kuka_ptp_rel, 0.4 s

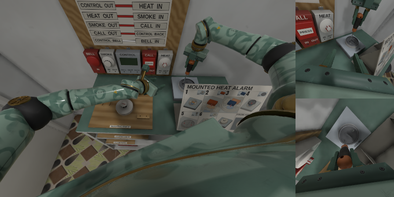R joints 64 63 -67 81 -134 104 43, 465 -456 1067, -1 0 -100, -87 -49 1, 33. L joints 71 0 -102 83 32 -27 -121, 425 -229 1065, 32 -81 -50, -93 -36 0, 54. Torso joints 488. Base. Camera 90 -26 1512, 50 -21 -84, -38 -92 0

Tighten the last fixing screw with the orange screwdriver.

R: PTP_REL {A1 2.07, A2 0.97, A3 -1.05, A4 1.01, A5 0.39, A6 1.64, A7 -6.58}
R: GRIP(22.8)
L: PTP_REL {A1 -0.13, A2 0.24, A3 0.15, A4 0.42, A5 -0.21, A6 -0.26, A7 0.10}
